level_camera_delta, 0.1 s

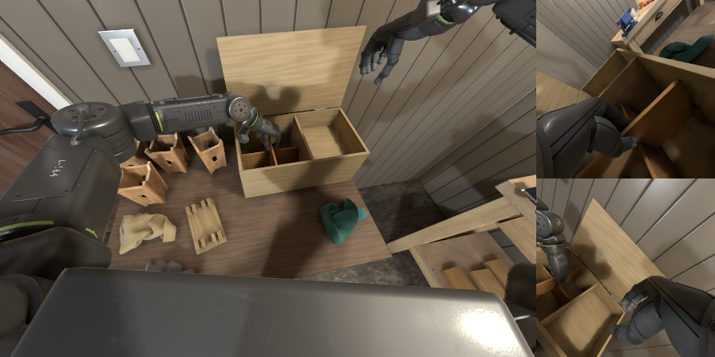R 230 210 408, 0 100 0, -35 0 94, 30, tips 13 18 104, 17 61 105, 4 61 105, -11 61 102, -23 63 92. L 10 479 440, 1 100 6, -98 2 -18, 1, tips 13 -32 104, 20 -45 105, 6 -45 105, -8 -36 47, -18 -35 43. Base. Head 3 57. Camera 611, 0 84 54, 100 0 0

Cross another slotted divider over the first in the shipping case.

R500500500500500500499t500500500m500500500r500500500l499500500 L500509500500500500499t501484494i498509496m498508495r500500500l501501501 B500500500
